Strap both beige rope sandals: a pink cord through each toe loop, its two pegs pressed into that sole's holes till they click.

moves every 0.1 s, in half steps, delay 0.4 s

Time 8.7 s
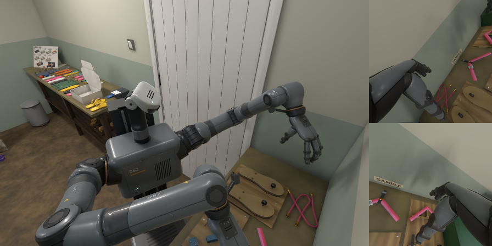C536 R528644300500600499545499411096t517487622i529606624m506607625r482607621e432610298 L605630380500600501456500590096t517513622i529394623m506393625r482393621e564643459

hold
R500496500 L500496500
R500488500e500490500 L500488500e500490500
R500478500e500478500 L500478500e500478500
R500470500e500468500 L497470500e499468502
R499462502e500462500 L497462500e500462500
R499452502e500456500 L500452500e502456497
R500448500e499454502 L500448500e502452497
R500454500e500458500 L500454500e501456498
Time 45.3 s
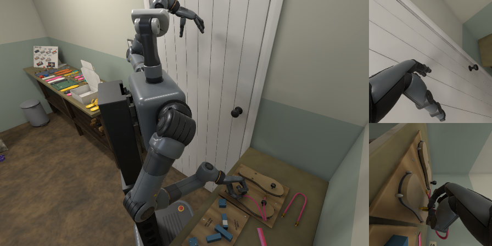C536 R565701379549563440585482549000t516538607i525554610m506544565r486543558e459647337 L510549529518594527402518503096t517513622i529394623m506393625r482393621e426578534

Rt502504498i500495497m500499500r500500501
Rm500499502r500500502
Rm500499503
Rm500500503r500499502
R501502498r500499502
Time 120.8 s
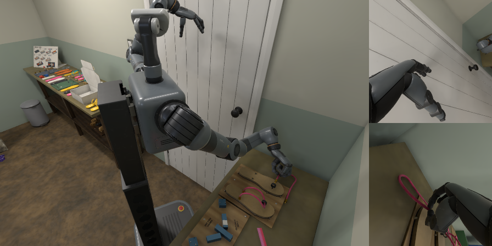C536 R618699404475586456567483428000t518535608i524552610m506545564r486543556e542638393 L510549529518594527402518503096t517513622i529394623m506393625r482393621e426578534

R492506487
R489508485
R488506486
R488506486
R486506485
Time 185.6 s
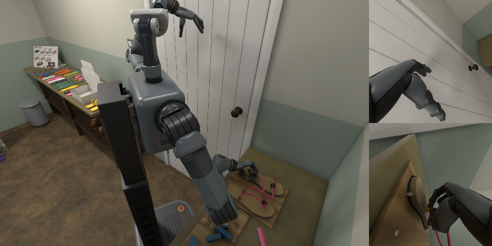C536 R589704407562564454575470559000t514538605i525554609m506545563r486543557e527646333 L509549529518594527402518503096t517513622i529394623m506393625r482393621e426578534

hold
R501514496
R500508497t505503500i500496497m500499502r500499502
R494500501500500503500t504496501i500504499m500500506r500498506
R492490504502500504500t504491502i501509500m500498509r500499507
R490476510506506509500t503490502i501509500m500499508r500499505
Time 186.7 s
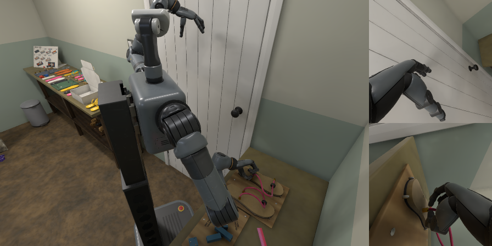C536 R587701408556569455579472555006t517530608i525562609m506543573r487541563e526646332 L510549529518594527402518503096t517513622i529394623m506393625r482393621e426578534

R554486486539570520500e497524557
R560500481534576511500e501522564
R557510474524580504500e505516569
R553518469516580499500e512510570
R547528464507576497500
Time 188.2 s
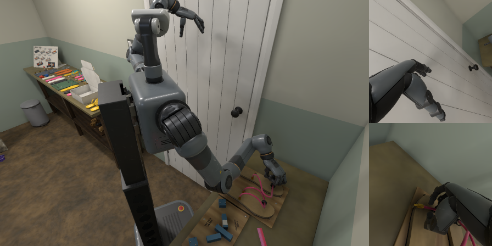C536 R609703399491599485562494422008t518529608i526564609m506544575r487540566e530653365 L510549529518594527402518503096t517513622i529394623m506393625r482393621e426578534

R508516506t500501500i500498500
R507514505t500501499i500498499
R503510502t500500501i500500501
R500506500503498500500t500501500i500498500
Rt500500501i500501501
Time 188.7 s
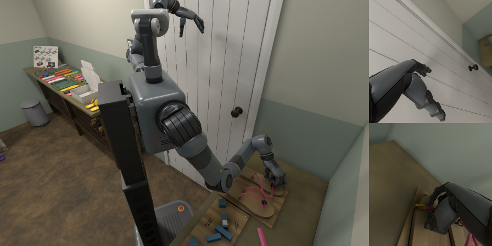C536 R610706400491598485562494421007t518530607i525563609m506544575r487540566e531653367 L510549529518594527402518503096t517513622i529394623m506393625r482393621e426578534

Rr500500501
Ri500501500
R500502500499500502500t500505500i500495500
R500502500492500504500
R500502500491500506500i500495500
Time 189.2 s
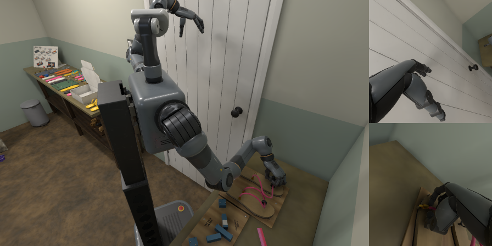C536 R610707400491599486562494422006t518531608i525561609m506544575r487540566e531653367 L510549529518594527402518503096t517513622i529394623m506393625r482393621e426578534

Rt500503500i500494500
Ri500495500
Rt500503500i500494500
Rt500499499i500498499
Rt500503498i500496497r500500499
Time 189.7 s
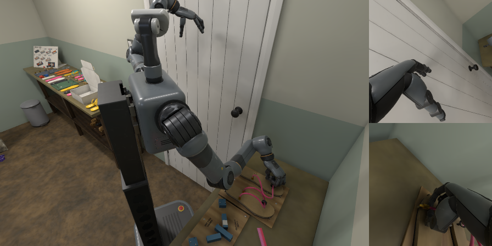C536 R610707400488598481562492422000t518535608i525557609m506544575r487540567e532652369 L510549529518594527402518503096t517513622i529394623m506393625r482393621e426578534

Rt500507497i499493496m500500497r500500497
R500500500t501509496i500492495
Rm500500497r500500497
Rm500500497r500500497
Rm500500497r500500497
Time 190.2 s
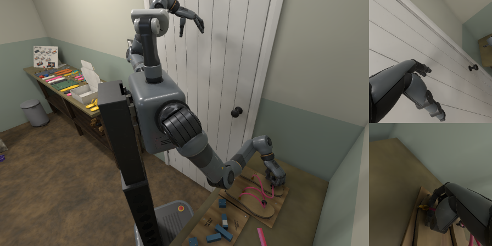C536 R610707400488598481562492422000t518535608i525554609m506544574r487540566e532652369 L510549529518594527402518503096t517513622i529394623m506393625r482393621e426578534

Rm500500497r500500497
R503492510507488497500t500505498i500495497m500500497r500500497
R506484519515474493500t500503499i500496499m500500497
R502480526519466491500m500500497r500501498e483508451
R495482528519458491500
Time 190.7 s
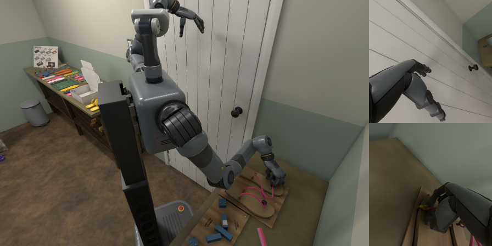C536 R610707400488598481562492422000t518536607i524553609m506544569r487540562e532652369 L510549529518594527402518503096t517513622i529394623m506393625r482393621e426578534

R487488532519448494500
R480492535519444497500t500505498i500495497r500501500
R476492537520444499500t500506498r500501499
R472492537519448501500t500506497i499494496m500501499
R466494535516454501500t500507497e484494452
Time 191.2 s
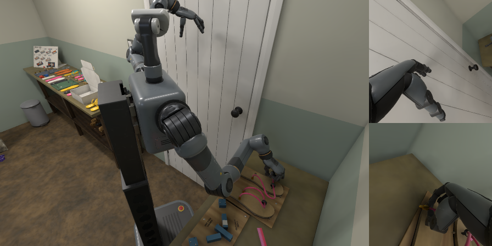C536 R610703408499600495586498449000t518535608i524553610m506544565r487541559e527654356 L510549529518594527402518503096t517513622i529394623m506393625r482393621e426578534

R460496533516462501500i499493496r500500499e487494459
R454496531515468503500t501508497m500500499
R451498529514474505500
R453498528508476506500r500501499
R458496525502476504500
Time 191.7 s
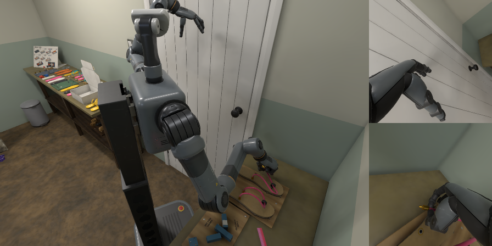C536 R602701417498600508599503490000t518536607i524553609m506545565r487542558e522653343 L510549529518594527402518503096t517513622i529394623m506393625r482393621e426578534

R472494512491480499500t500505498i499495497
R484494501477486494500t500503499i500496498
R501494488460490487500m500500501r500499502
R513494478448494480500m500499502
R520496472442498479500t501505498i500495497
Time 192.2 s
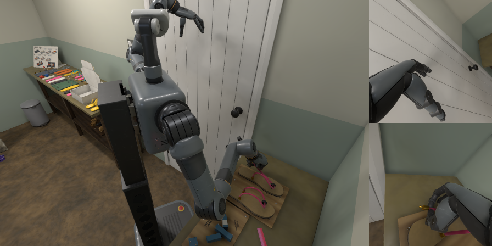C536 R590701425492599514599506516000t518536608i524553609m506545564r486543556e519653338 L510549529518594527402518503096t517513622i529394623m506393625r482393621e426578534

R521498471440498478500m500500501e544490535
R522502469441500476500m500501499r500500499e540490538
R520508468442504474500e530494541
R517512473447504475500t500504498e525496544
R516510477453504479500
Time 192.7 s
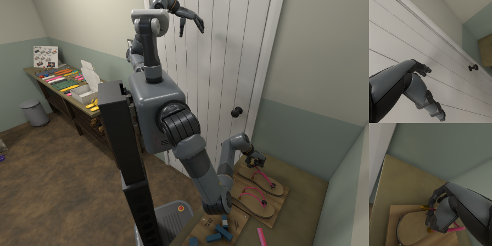C536 R592699418507595470598499521000t517535608i524553609m506544566r487542558e529651345 L510549529518594527402518503096t517513622i529394623m506393625r482393621e426578534

R510506485472502488500t501505498
hold
R498500499498500499500t500504499i499496498m500499501r500500501
R500500500
Rm500499502
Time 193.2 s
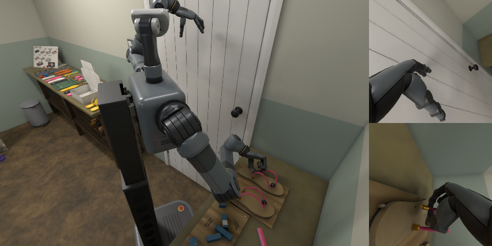C536 R598700409524566429597488521000t517535607i524553609m506545564r487542557e535650355 L510549529518594527402518503096t517513622i529394623m506393625r482393621e426578534

Rr500500501
hold
R498502499
R498506499
R500508500
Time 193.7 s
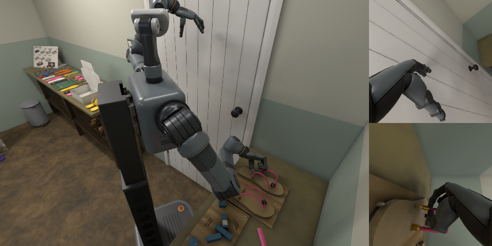C536 R598700409525564427597487521000t517535608i524553609m506544566r487542558e535650356 L510549529518594527402518503096t517513622i529394623m506393625r482393621e426578534

R499508502
R498506503
R497504505
R497504505
R496504502
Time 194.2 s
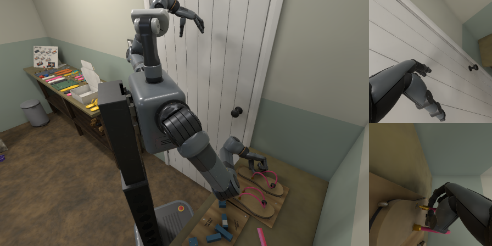C536 R598701409524564427597487521000t517535608i524553609m506544566r487542559e534650356 L510549529518594527402518503096t517513622i529394623m506393625r482393621e426578534

R496504502
hold
Rt502505498i500495497m500500499
Ri500494497r500500499
Rt502506497i500494496m500501498
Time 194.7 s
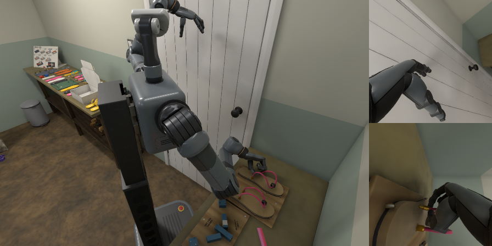C536 R597703410524564427597487521000t517535608i524553609m506544566r487542559e534650357 L510549529518594527402518503096t517513622i529394623m506393625r482393621e426578534

R499502502501498498500t502507497i499492496m500501498r500500498
R497500505501494496500i499492495
R493498507503492492500t502507497r500501499
R491498509503490492500
R491500509503488492500
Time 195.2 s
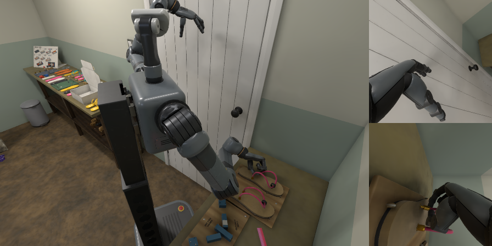C536 R597703410525564427597487521000t516536607i524553609m506545565r487542558e534650357 L510549529518594527402518503096t517513622i529394623m506393625r482393621e426578534

R491500509505490493500t502507497
R491500509506490492500m500500499
R491500509506488492500
R493500507505488493500
R494502505505490493500
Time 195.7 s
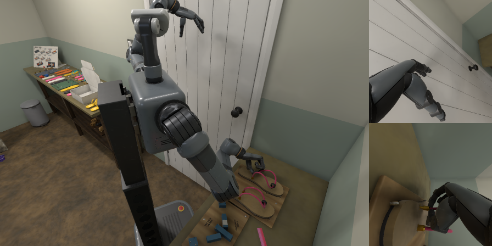C536 R596702411535564432594480529000t516537607i524553609m506545564r486543557e533650354 L510549529518594527402518503096t517513622i529394623m506393625r482393621e426578534

R494502505505492493500
R496502502502494497500
hold
hold
hold
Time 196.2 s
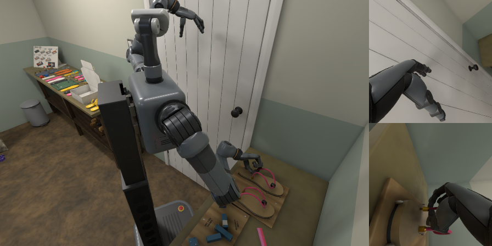C536 R595701414546565439589472536000t516537607i524553609m506545563r486543557e533650350 L510549529518594527402518503096t517513622i529394623m506393625r482393621e426578534

R498508499t503507497
R500514497t503508497
R500518497
R500522497
R500524497i499491495
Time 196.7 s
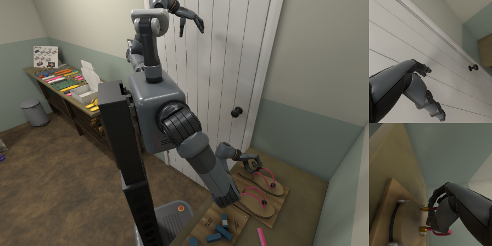C536 R595701414548564440588470538000t516537607i524553609m506545563r486543557e533650350 L510549529518594527402518503096t517513622i529394623m506393625r482393621e426578534

R498526496
R501522496
R499520494
hold
hold
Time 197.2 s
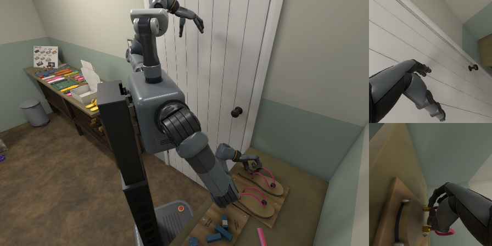C536 R595704414548564440588470538000t515538606i525553608m506545563r486543557e532650350 L509549529518594527402518503096t517513622i529394623m506393625r482393621e426578534

Ri499491496
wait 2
R498514496t504499501i500499498m500499503r500499502
R498508499t503488503i501512501m500498507r500498506
R496502502t502481502i502521501m500501508r500499507
R495490507t502479502i502522501m500501508r500499505
R494476513502502501500i501514500m500500507r500499505
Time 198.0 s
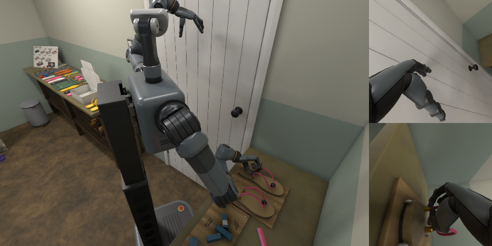C536 R595704414548565441588470537000t514539605i525554608m506545563r486543557e532650350 L509549529518594527402518503096t517513622i529394623m506393625r482393621e426578534

R489468516508502506500t501493500i501505499m500499504
R489460516517502514500
R490452510526504523500e502494477
R487440505534504529500e496492463
R480430501539504532500e487494456
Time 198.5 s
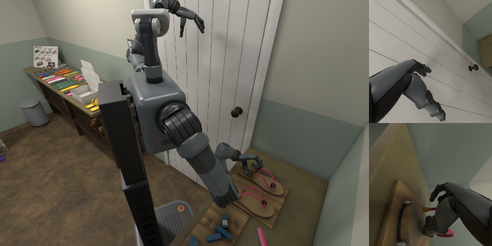C536 R593702416546566441588471537028t517517608i527577609m506544574r487541565e532651351 L510549529518594527402518503096t517513622i529394623m506393625r482393621e426578534

R469426493538502529500e478496455
R458424490538502526500e472496456
R450422487536502525500
R450428487531500522500
R470456491518500513500
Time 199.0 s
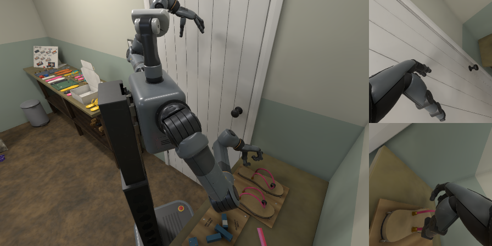C536 R588687419525590463595484528028t517516608i527577609m506544575r487540567e529649340 L510549529518594527402518503096t517513622i529394623m506393625r482393621e426578534

R490486498
R500500500
hold
hold
hold
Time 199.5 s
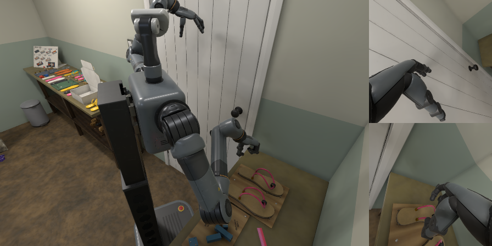C536 R576670417508599488597495525028t517516608i527577609m506544575r487540567e522649333 L510549528518594527402518503096t517513622i529394623m506393625r482393621e426578534

R500500500502500501500
R500500500
hold
hold
hold
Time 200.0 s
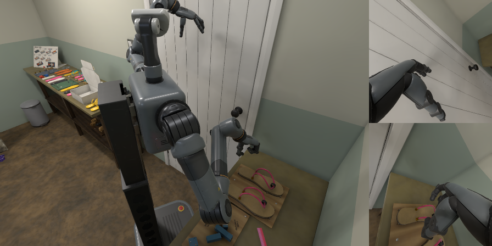C536 R576671417508599488597495525028t517516608i527577609m506544575r487540567e522649333 L510549529518594527402518503096t517513622i529394623m506393625r482393621e426578534

hold
hold
hold
hold
hold
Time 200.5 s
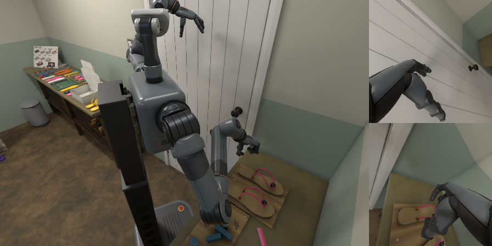C536 R576671417508599489597495525028t517516608i527577609m506544575r487540567e522649333 L510549529518594527402518503096t517513622i529394623m506393625r482393621e426578534

hold
hold
hold
hold
hold
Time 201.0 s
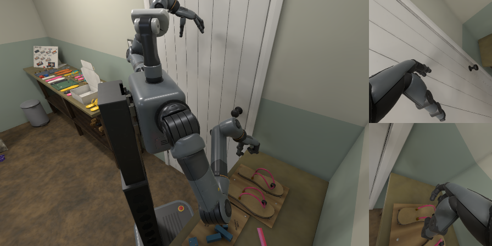C536 R576671417508599489597495525028t517516608i527577609m506544575r487540567e522649333 L510549529518594527402518503096t517513622i529394623m506393625r482393621e426578534

done
